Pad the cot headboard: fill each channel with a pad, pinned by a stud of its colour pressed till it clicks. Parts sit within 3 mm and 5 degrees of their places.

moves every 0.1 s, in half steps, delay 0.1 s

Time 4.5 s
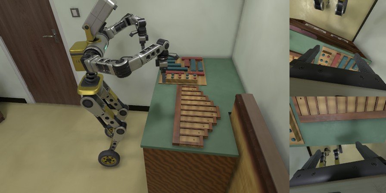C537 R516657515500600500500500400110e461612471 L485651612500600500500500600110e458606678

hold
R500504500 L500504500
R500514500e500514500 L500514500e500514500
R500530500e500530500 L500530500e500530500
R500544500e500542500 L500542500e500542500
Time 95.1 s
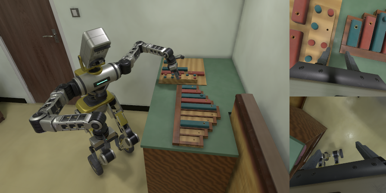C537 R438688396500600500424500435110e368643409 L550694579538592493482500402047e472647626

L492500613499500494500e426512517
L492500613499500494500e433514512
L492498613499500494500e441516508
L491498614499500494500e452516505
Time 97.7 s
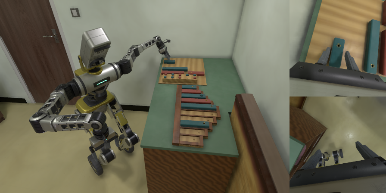C537 R438688396500600500424500435110e368643409 L544701674552585490482500402057e464659628

L500534497500498500500
L500532500
L500524500
L501516498
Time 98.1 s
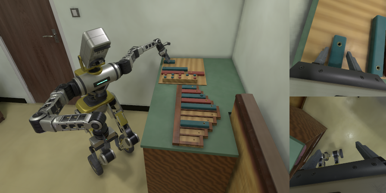C537 R438688396500600500424500435110e368643409 L544708673552585491483500402057e463663628

L500508500
hold
L500500500
hold
L500500500500500500460
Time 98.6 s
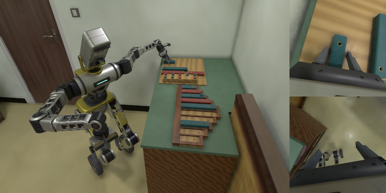C537 R438688396500600500424500435110e368643409 L544709673552585491483500402057e463663628

L500500500500500500460
L500500500500500500460
L500500500500500500490
L500498500500500500490
L500488500500500500490
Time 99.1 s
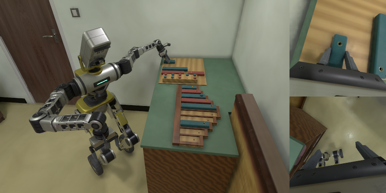C537 R438688396500600500424500435110e368643409 L544709673552585491482500402043e463663628

L500476500
L500460500
L499450494
L500440472e475482505
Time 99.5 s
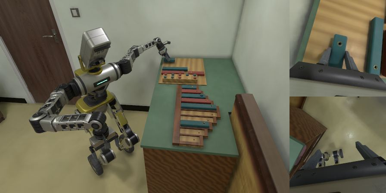C537 R438688396500600500424500435110e368643409 L544701673552585491482500402043e463659629

L501440446
L502458416
L501482395
L502496385
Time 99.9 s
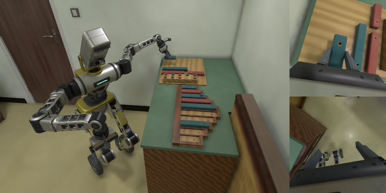C537 R438688396500600500424500435110e368643409 L544692657552585492483501401043e451657630

L500500383e467520499
L502502382499502502500e488568493
L503500383e507588488
L503500386e512564489
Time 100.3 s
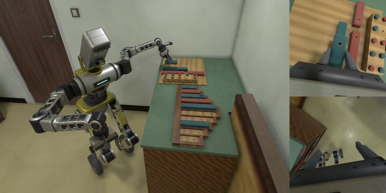C537 R438688396500600500424500435110e368642409 L544692632552585491482501402043e447668628

L503500386e509528495
L502500385e511508499
L502500385e517498501
L502500385e527496502
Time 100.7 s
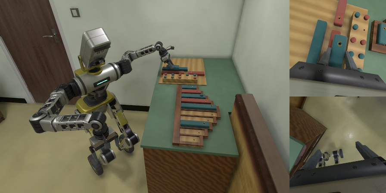C537 R438688396500600500424500435110e368643409 L544692608552585491482501402043e450671628

L502500385e537492502
L502500385e550490500
L502500385e562488497
L502500385e573484493
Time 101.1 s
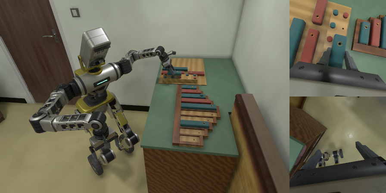C537 R438688396500600500424500435110e368643409 L545692583552585491482500402043e461669628

L502500385e584480486
L502500385e593476478
L503500386e601472469
L502500385e604470459
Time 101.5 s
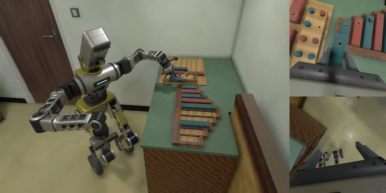C537 R438688396500600500424500435110e368643409 L545692558552585491482500402043e480664623

L502500385e607468443
L502498385e603466435
L501500386
L501500386
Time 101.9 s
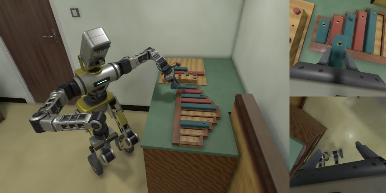C537 R438688396500600500424500435110e368643409 L545692534552585491482500402043e503656609

L502498385
L502498385
L502500385
L502500385498500499500
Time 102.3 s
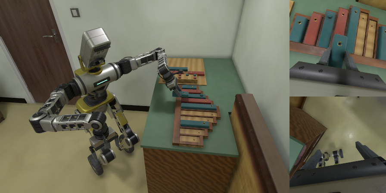C537 R438688396500600500424500435110e368642409 L546692509552585491482500402043e518650586

L502500385
L502498385e526476387
L501498386e516480386
L501496386e508488387
